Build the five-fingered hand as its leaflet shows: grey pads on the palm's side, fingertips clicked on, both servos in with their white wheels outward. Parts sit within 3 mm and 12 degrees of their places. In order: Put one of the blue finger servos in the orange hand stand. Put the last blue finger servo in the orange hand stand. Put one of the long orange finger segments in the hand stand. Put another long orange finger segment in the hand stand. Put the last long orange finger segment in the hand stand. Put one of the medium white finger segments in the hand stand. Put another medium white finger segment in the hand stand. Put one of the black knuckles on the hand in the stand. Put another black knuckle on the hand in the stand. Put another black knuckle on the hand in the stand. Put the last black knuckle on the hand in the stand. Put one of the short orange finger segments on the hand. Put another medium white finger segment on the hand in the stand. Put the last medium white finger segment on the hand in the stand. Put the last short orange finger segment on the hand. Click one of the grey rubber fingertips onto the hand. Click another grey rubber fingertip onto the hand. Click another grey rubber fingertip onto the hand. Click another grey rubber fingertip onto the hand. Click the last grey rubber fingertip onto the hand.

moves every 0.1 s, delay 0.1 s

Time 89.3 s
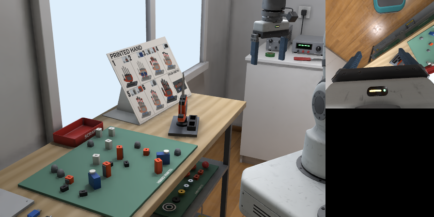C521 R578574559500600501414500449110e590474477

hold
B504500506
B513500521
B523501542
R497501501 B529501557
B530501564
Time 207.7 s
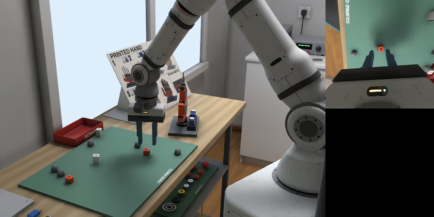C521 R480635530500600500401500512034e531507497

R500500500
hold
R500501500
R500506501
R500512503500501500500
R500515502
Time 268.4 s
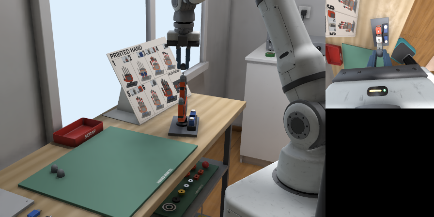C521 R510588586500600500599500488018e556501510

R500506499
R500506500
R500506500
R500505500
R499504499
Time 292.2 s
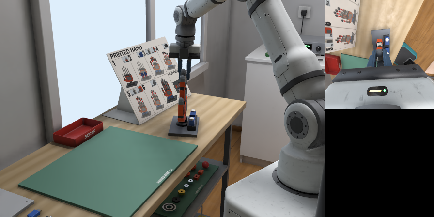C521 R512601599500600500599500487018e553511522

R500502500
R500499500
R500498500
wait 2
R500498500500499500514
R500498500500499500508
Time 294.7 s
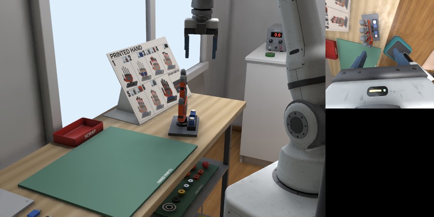C521 R525575575500600500599500488080e567492496

hold
hold
hold
hold
hold
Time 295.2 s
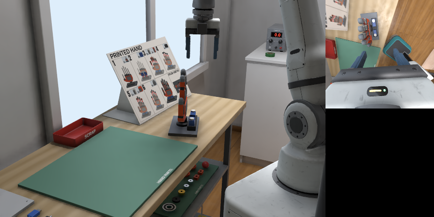C521 R525575575500600500599500488080e567492496

hold
hold
hold
hold
hold
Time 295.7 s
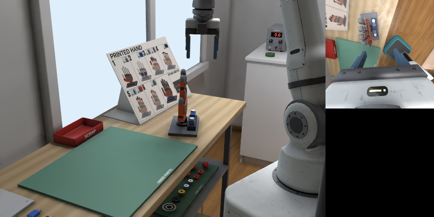C521 R525575575500600500599500488080e567492496

done
